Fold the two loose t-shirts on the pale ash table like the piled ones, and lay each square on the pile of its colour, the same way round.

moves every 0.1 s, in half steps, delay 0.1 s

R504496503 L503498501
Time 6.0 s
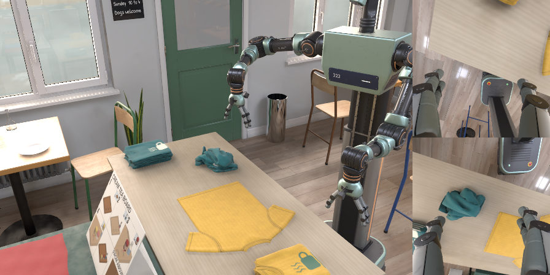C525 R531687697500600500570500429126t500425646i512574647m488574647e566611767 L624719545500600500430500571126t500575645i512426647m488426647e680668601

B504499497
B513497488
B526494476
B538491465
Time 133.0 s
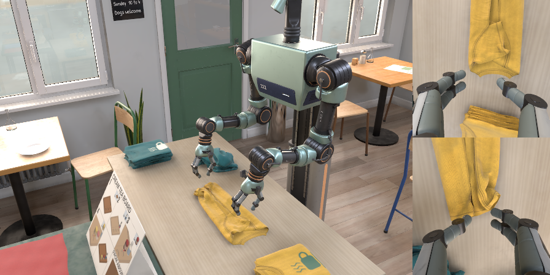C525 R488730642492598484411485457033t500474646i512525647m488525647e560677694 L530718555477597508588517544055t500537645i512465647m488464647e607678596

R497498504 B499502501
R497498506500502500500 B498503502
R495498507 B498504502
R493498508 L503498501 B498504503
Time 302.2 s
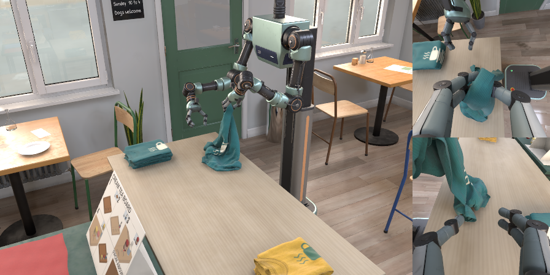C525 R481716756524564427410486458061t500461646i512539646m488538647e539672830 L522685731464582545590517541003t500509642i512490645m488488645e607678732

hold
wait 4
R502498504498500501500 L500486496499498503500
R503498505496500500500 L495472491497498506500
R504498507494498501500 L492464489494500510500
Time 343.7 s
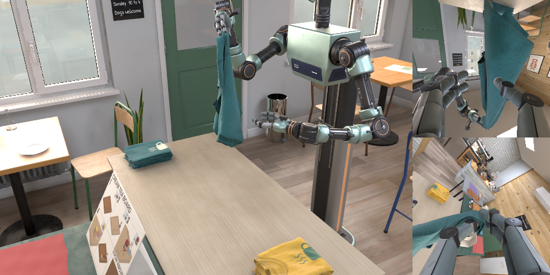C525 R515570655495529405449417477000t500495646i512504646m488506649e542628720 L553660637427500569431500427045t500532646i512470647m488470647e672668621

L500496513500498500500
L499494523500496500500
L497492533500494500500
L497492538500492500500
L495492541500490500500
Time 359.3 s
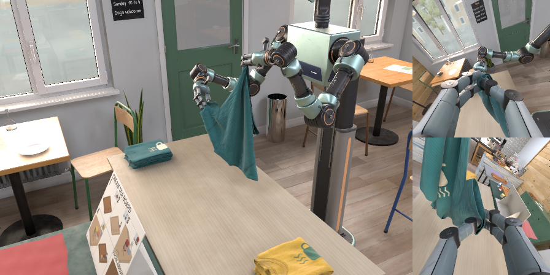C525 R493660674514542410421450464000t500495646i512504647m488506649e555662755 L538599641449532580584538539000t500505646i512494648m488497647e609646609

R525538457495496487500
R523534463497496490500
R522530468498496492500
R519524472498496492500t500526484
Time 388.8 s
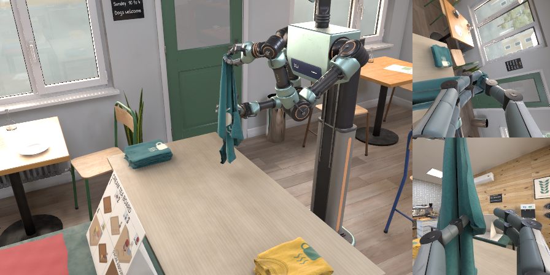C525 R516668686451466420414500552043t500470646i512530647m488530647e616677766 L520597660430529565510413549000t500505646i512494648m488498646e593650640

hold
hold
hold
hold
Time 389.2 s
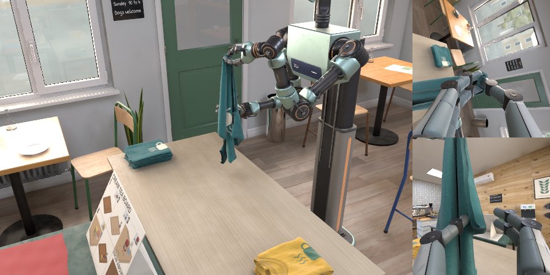C525 R516668686451466420414500552043t500470646i512530647m488530647e616677766 L520597660430529565510413549000t500505646i512494648m488498646e593650640

hold
hold
R502498499t500503500i500497500m500496500
R503496496t500505499i500497499m500496499
R503496494t500512497i500491498m500490498
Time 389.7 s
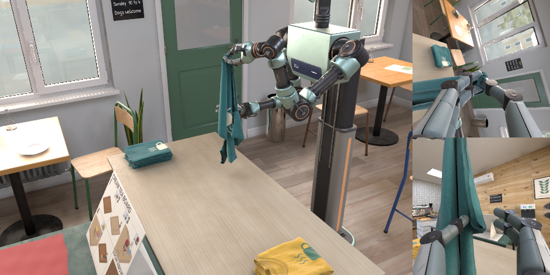C525 R516668686451466420414500552043t500470646i512529647m488530647e616677766 L520597660430529565510413549000t500505646i512494648m488498646e593650640

R503496494t500506500i500495500m500494500
R503496494
R504496495t500502501i500497501m500496501
R505496497i500496500
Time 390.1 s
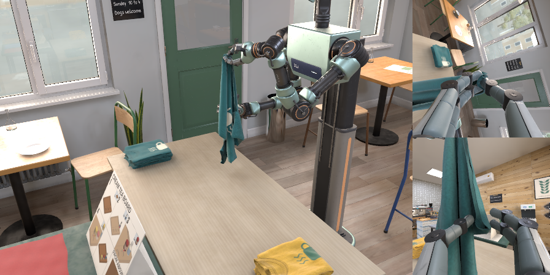C525 R516668685451466420414500552028t500478645i512523646m488522647e617677764 L520597660430529565510413549000t500505646i512494648m488498646e593650640

R505498497t500505500i500495500m500494500
R508498498i500495500
Rt500505500i500496500m500494500
R506498499i500495500
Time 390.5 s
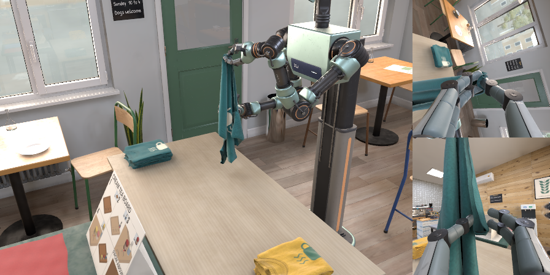C525 R517668684451466420414500552018t500482645i512518646m488517647e618677764 L520597660430529565510413549000t500505646i512494648m488498646e593650640

R505498497t500505498i500497499m500496498
R505498497t500513494i500490496m500489495
R506498499t500521490i500484494m500483493
R508498498t500520490i500484493m500484493
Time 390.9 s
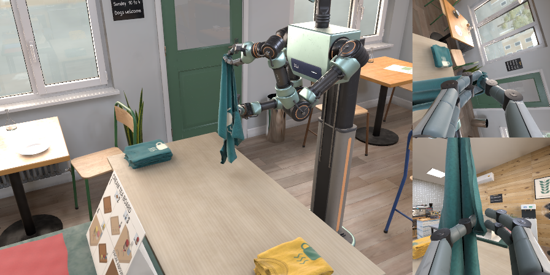C525 R518668683451466420414500552006t500489643i512513645m488511645e618677763 L520597660430529565510413549000t500505646i512494648m488498646e593650640

Rt500514493i500488495m500488495
Rt500514493i500488495m500487495
hold
R503500501t500514492
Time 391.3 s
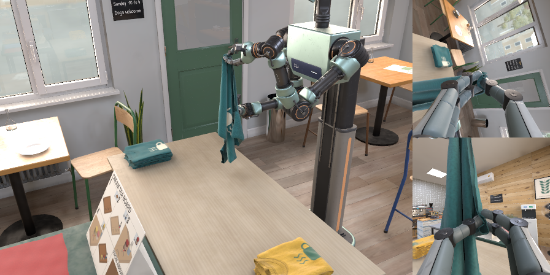C525 R518668683451466420414500552000t500495642i512508644m488507644e619677762 L520597660430529565510413549000t500505646i512494648m488498646e593650640

Rt500515492i500488495m500486494
R503498501
hold
Rt500516491i500487494
Rm500486493
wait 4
R500492504504498503500 L505500497496504505500
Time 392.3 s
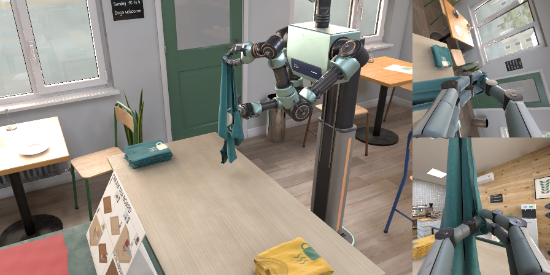C525 R518668683451466420414500552000t500495642i512507644m488506645e619677762 L520597660430529565510413549000t500505646i512494648m488498646e593650640

R498484510506496503500 L507502492491506509500
R498480513509494504500 L508504489489508513500
R496478514511492503500 L510504488487510514500
R494476514512490505500 L510504485485510515500
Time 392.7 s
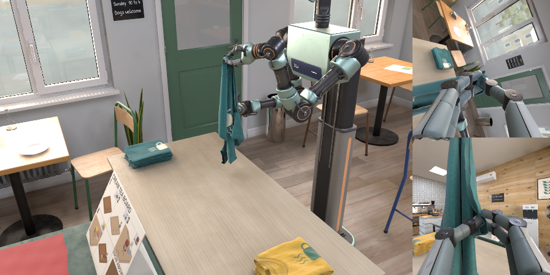C525 R518665685455469416413496549000t500495642i512507644m488506645e616677768 L521597658431529567518418554000t500505646i512494648m488498646e595650636

R494474514512490505500 L510504485484510517500
R494472514513490507500 L509504484483512518500
R493472517514490506500 L511506483481512519500
R493470517514488506500 L511506483481512519500
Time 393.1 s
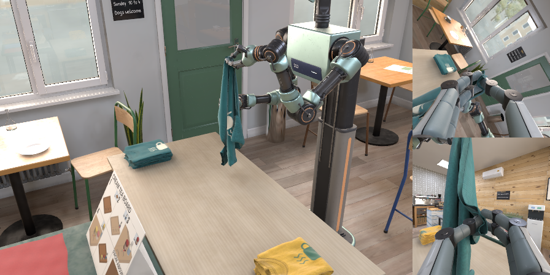C525 R516660687462476411410488541000t500495642i512507644m488506645e609677776 L523599655433529569532428561000t500505646i512494648m488497646e598651630

R493468517514488506500 L513506482479512520500
R491468518515488508500 L512506480478514523500
R491466518515486508500 L512506480478516523500
R493464517517486507500 L513508477478516523500
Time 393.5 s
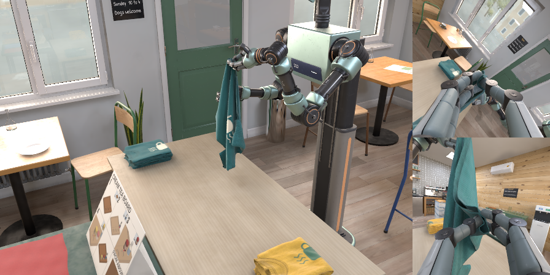C525 R514654691471484405407480531000t500495642i512507644m488506645e598675787 L525600651435529571548444567000t500505646i512494648m488497646e601651624

R492464515517486507500 L514508479478514523500
R492462515518486509500 L516508478475514525500
R492462515518486509500 L514506479475516525500
R493460513517486507500 L513506477477516521500
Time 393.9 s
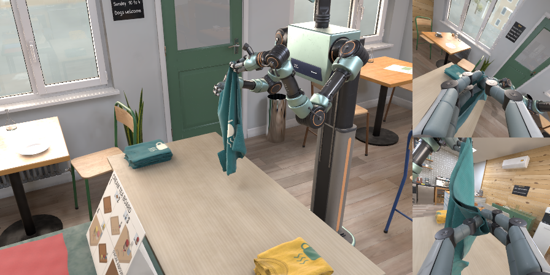C525 R513647694482496402406472519000t500495642i512507644m488506645e585669797 L527602646438530572563465569000t500505646i512494648m488496647e605651619

R493460513517486507500 L515508476479514520500
R492460511515486508500 L515510476479512520500
R493460508515488508500 L516510478481512519500
R492458506515488508500 L516508478483512518500
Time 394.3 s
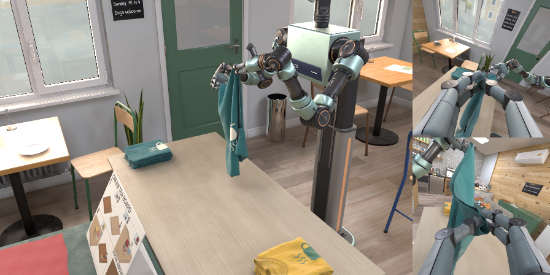C525 R511640696492507401406466505000t500495642i512507644m488506645e573663801 L529605641441533574574486566000t500505646i512494648m488496647e608650613

R494458506515488508500 L516508478484510517500
R494460506517488507500 L514508479483510516500
R496460505517488507500 L514508479483510516500
R495460503514488506500 L514508479483510516500
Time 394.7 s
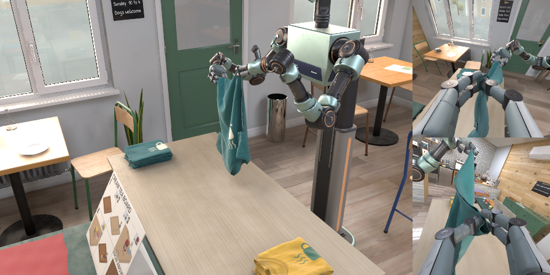C525 R509632698500519402408461493000t500495642i512507644m488506645e562658799 L532607637442534574580503561000t500505646i512494648m488496647e612649609

R495462503514488506500 L515508481484510517500
R495462503514488506500 L515508481484510517500
R496460502513488507500 L515508481485510515500
R496464500512490505500 L514508484485510515500
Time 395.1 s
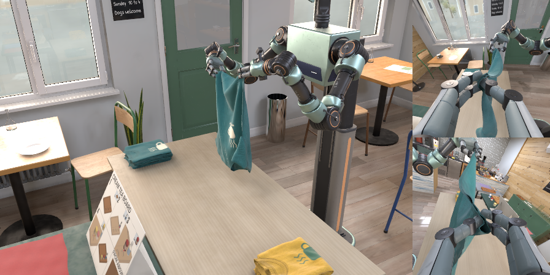C525 R507625698507529405411459481000t500495642i512507644m488506645e553654793 L534609633443536574582519554000t500505646i512494648m488496647e616649605

R497466499512490505500 L512508485487510514500
R496468500512490505500 L512506485487508514500
R498468501512490505500 L512506485488508511500
R498470501512492505500 L513504486488508511500
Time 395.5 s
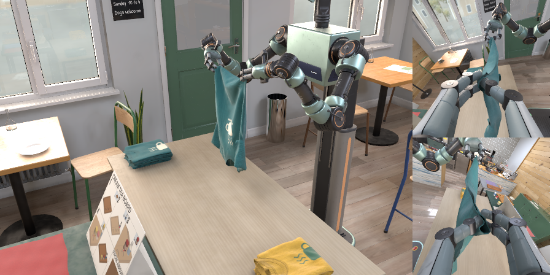C525 R506618698513537408414458471000t500495642i512507644m488506645e545650784 L536611629445538574583532546000t500505646i512494648m488496647e619648603

R498472501509494504500 L512504489489506510500
R498476501509494504500 L511504490489506510500
R500480500508494503500 L509504491491506509500
R501486502
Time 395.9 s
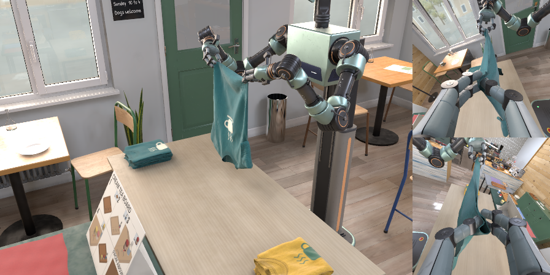C525 R505613698516544412417458464000t500495642i512507644m488506645e540646778 L538612626446539574583541539000t500505646i512494648m488496647e621647601

hold
hold
hold
R503498501
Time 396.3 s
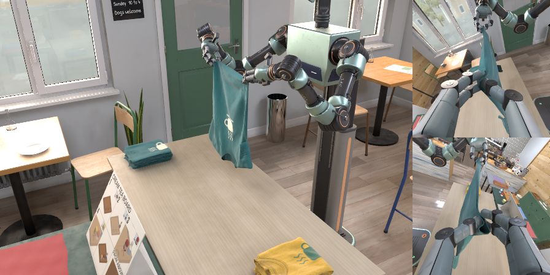C525 R505612698517545412417458462000t500495642i512507644m488506645e540646777 L538612626446540574582542538000t500505646i512494648m488496647e621647601

hold
hold
hold
hold
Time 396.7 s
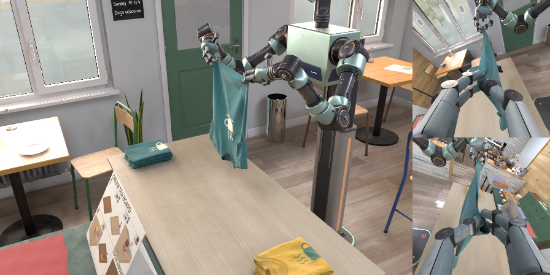C525 R505612698517545412417458463000t500495642i512507644m488506645e540646777 L538612626446540574582542538000t500505646i512494648m488496647e621647601

hold
hold
hold
hold
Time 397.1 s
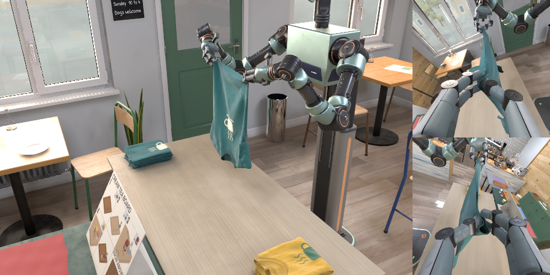C525 R505612698517545412417458463000t500495642i512507644m488506645e540646777 L538612626446540574582542538000t500505646i512494648m488496647e621647601

hold
hold
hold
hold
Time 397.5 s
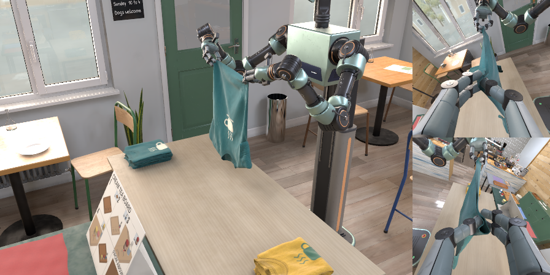C525 R505612698517545412417458463000t500495642i512507644m488506645e540646777 L538612626446539574582542538000t500505646i512494648m488496647e621647601

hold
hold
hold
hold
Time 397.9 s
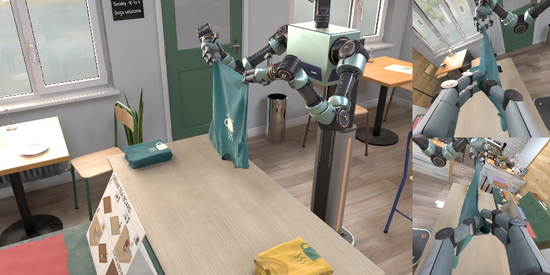C525 R505612698517545412417458463000t500495642i512507644m488506645e540646777 L538612626446540574582542538000t500505646i512494648m488496647e621647601

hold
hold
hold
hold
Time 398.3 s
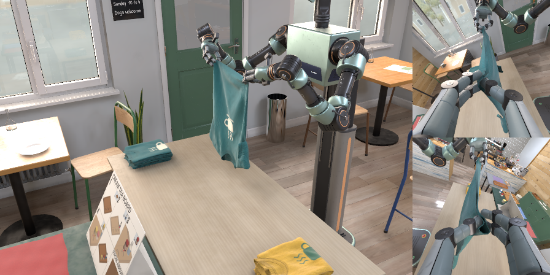C525 R505612698517545412417458463000t500495642i512507644m488506645e540646777 L538612626446540574582542538000t500505646i512494648m488496647e621647601

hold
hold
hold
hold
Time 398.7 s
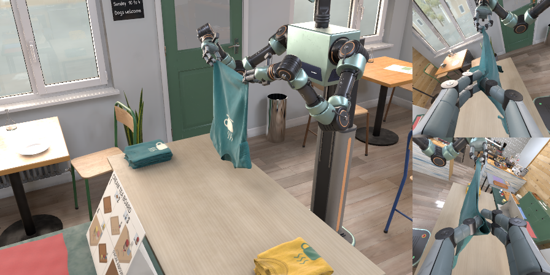C525 R505612698517545412417458463000t500495642i512507644m488506645e540646777 L538612626446540574582542538000t500505646i512494648m488496647e621647601

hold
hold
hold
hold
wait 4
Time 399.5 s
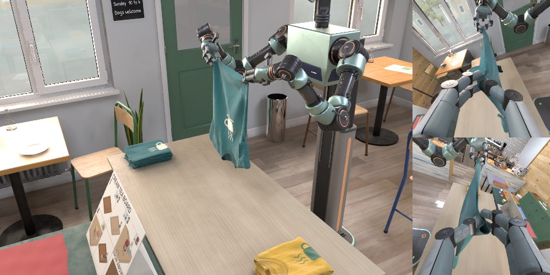C525 R505612698517545412417458463000t500495642i512507644m488506645e540646777 L538612626446540574582542538000t500505646i512494648m488496647e621647601

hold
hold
R515502508 L515500508
R529504512499498498500 L528504515499500498500
R539506518 L539508518498498496500
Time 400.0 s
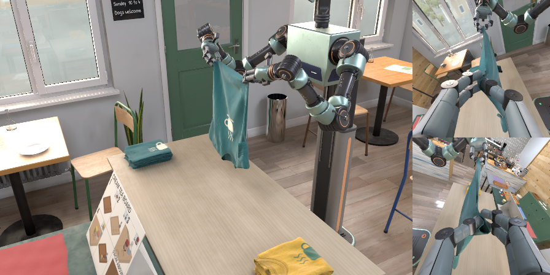C525 R506613698517545412417458463000t500495642i512507644m488506645e540646778 L539613626446540574582542538000t500505646i512494648m488496647e622648601

R545508521500498496500 L545508521500498496500
R549512524 L551510523500500496500
R551516523500500496500 L551514523500500496500
R552520525499498494500 L552518525500500496500
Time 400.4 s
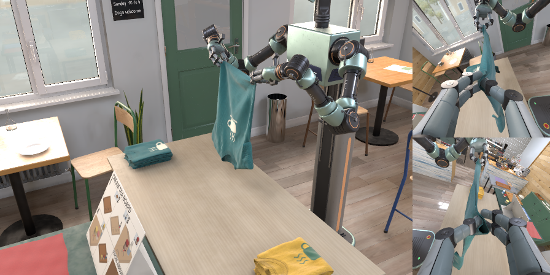C525 R516615703519545413417460462000t500495642i512507644m488506645e546647792 L549615631446542573583540538000t500505646i512494648m488496647e635649597

R553522524499498494500 L552522527500500496500
R552524525501498493500 L552526525501500493500
R551528523503500492500 L551528523503500492500
R546532523503500494500 L547530520503500494500
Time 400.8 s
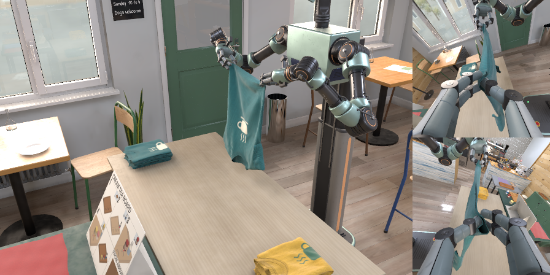C525 R526620707522544413415465461000t500495642i512507644m488506645e554642810 L559620636448544573585536539000t500505646i512494648m488496647e651647592

R543532522503500494500 L543532518503500494500
R540532520503498494500 L541534517503500494500
R536530517502498495500 L538530516503500494500
R531528515502500495500 L532528513503502494500
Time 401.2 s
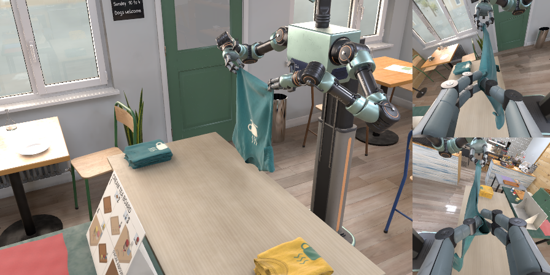C525 R535627711524545414414469460000t500495642i512507644m488506645e561628826 L567627640450545574586531540000t500505646i512494648m488496647e668637587

R525522514502500495500 L526522511502502495500
R515512508 L517512507
R506504503 L507504501
R495506498 L494508497
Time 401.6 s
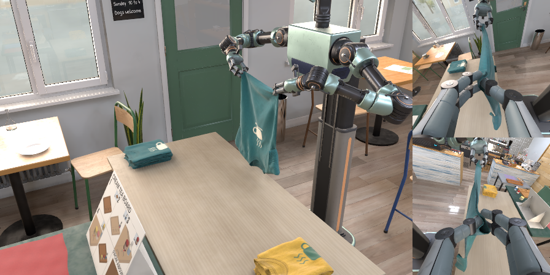C525 R539632713525545414413472460000t500495642i512507644m488506645e563613832 L572631642452545575587528540000t500505646i512494648m488496647e674630585

R486514496502500499500 L486516494499500498500
R480522492 L479522491
R475528491504502500500 L477526490497498499500
R473532487 L475530486496498497500
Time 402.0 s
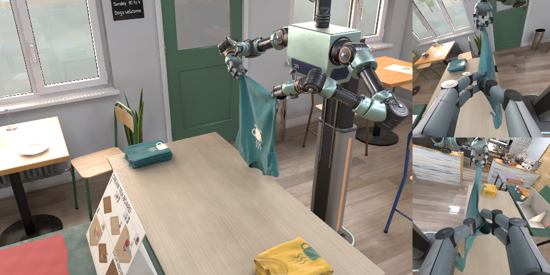C525 R535635712525545415413473460000t500495642i512507644m488506645e563637822 L568635640452546575588527540000t500505646i512494648m488496647e667645592

R475532486504500503500 L475530486
R472536485505500502500 L471536484496498497500
R467536486 L468538483496498497500
R465540485504502500500 L465540485496500497500
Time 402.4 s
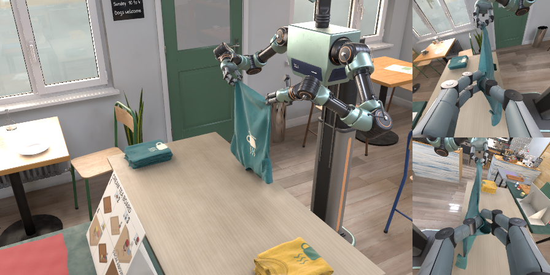C525 R529643708525548416412474459000t500495642i512507644m488506645e563653807 L562643637452548573588526540000t500505646i512494648m488496647e657656600

R464540483504502500500 L463540486496500497500
R464542483505502502500 L462542484496498497500
R463544481505502502500 L463544481495498496500
R461546482 L463546481
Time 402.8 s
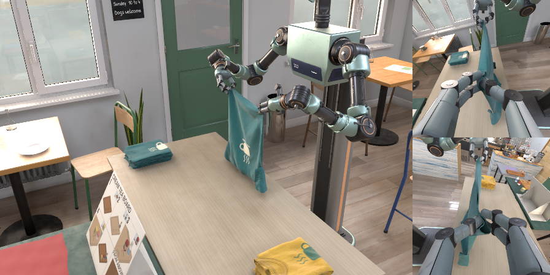C525 R521652705524551417412475459000t500495642i512507644m488506645e563661794 L553652634453550572588525540000t500505646i512494648m488496647e647663609

R460546480504500500500 L461546482496498497500
R461544482505502502500 L461546482496498497500
R460544480505502502500 L460546480495498496500
R461544482505502502500 L461544482
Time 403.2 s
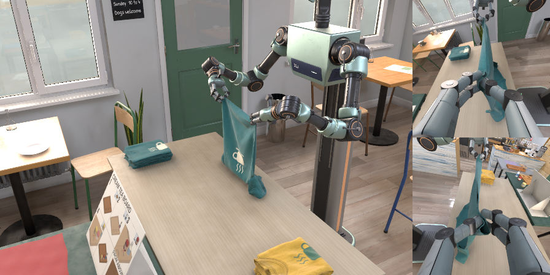C525 R513661701524553418412476459000t500495642i512507644m488506645e562664785 L546661630453553571588524540000t500505646i512494648m488496647e640665614

R461544482 L461544482496498497500
R461544482505502502500 L461544482495498498500
R464544483 L464542483494498497500
R464540483504502500500 L464540483
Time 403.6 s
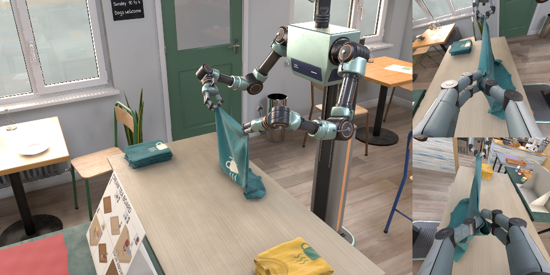C525 R503672697523556420412477459000t500495642i512507644m488506645e559665773 L536672626454556569589523540000t500505646i512494648m488496647e630665619

R465538485504502500500 L465538485496498497500
R467536486 L467538486496498497500
R469534485504500503500 L470536486
R473532487505500502500 L472532485496500497500
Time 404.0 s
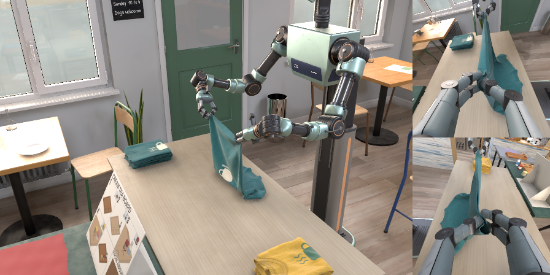C525 R496681693522558421411479459000t500495642i512507644m488506645e555663766 L528681622455558568589522541000t500505646i512494648m488496647e623663620

R476528488 L475528486
R478526489503502501500 L478524489497498499500
R480522492 L482522491497498499500
R488512495 L488512495
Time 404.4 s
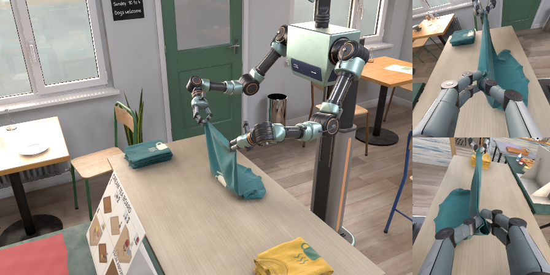C525 R490687690522560423411479459000t500495642i512507644m488506645e552661761 L523687619455560567589521541000t500505646i512494648m488496647e617661620

hold
hold
L504498503
hold
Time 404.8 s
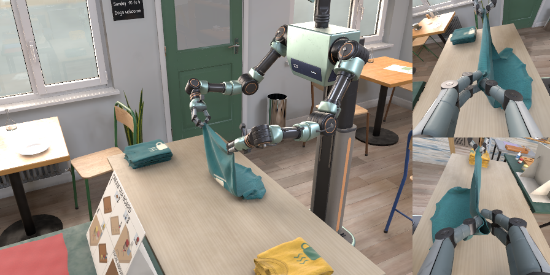C525 R489688690522560423411479459000t500495642i512507644m488506645e552660761 L521688619455560566589521541000t500505646i512494648m488496647e616660621

hold
hold
L500498500
hold
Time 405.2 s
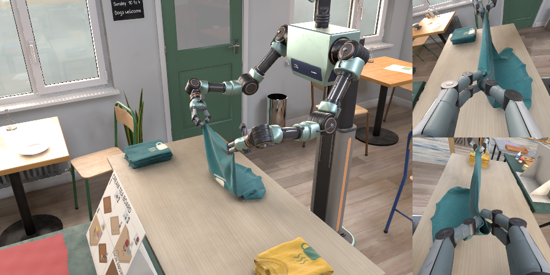C525 R489688690522560423411479459000t500495642i512507644m488506645e552660761 L521688619455560566589521541000t500505646i512494648m488496647e616660621

hold
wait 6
L504496503
R505498502 L505496502 B501500500
L506498503 B502500500
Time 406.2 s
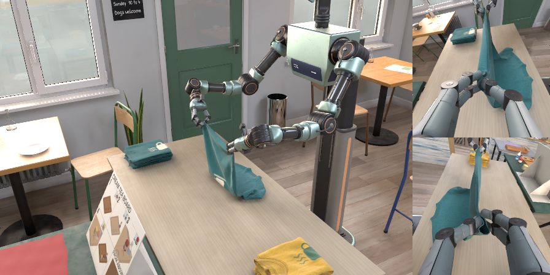C525 R489688690522560423411479459000t500495642i512507644m488506645e552661761 L521688619455560566589521541000t500505646i512494648m488496647e616661621

R508498503 L508498503 B503500500
R509498504 L509498504 B504500500
R512498505 L512498505 B505500500
R513498507 L514498506 B506500500
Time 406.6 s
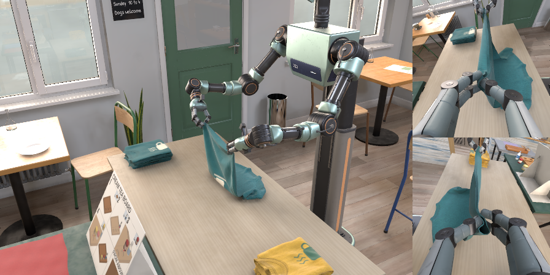C525 R489688690521560423411479459000t500495642i512507644m488506645e552661761 L521688619455560566589521541000t500505646i512494648m488496647e617662620

R515498508 L514498506 B507500500
R518498509 L517498507 B509499500
R518498509 L518498509 B509499500
R518498509 L518500509 B510500500
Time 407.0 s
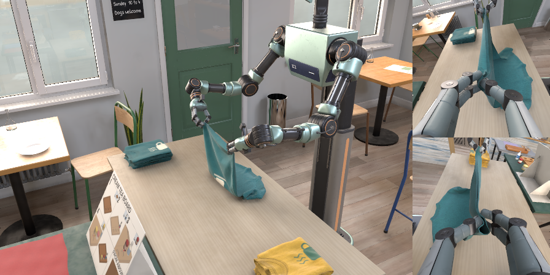C525 R489688690521560423411479459000t500495642i512507644m488506645e551663762 L522688619455560566589521541000t500505646i512494648m488496647e617663620

R521498509 L521498509 B511500500
R525498509 L525498509 B512500501
R525498509 L525498509 B512500501
R524498512 L524498512 B513500500
